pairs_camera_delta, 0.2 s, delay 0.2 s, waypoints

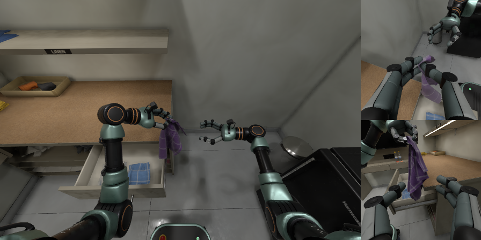R 110 56 662, -98 -4 18, 16 -71 69, 63, tips 0 -41 146, 12 40 146, -12 40 147. L -53 -3 599, 71 6 70, 34 84 -42, 0, tips 0 6 146, 12 -4 147, -12 -4 146. Base. Head 0 48. Camera 1465, 0 -67 -74

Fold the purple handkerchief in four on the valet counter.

R: position x=-5 y=-3 z=+1 rotation rx=+3.7 ry=+0.7 rz=-3.0 grip=+9 thumb thumb_x=+0 thumb_y=-5 thumb_z=+0 index index_x=+0 index_y=+5 index_z=+0 middle middle_x=+0 middle_y=+5 middle_z=+0 | L: position x=+0 y=+0 z=+0 thumb thumb_x=+0 thumb_y=-13 thumb_z=-6 index index_x=+0 index_y=+12 index_z=-6 middle middle_x=+0 middle_y=+8 middle_z=-4 | base forward=+0 left=+0 turn_left=+0.0
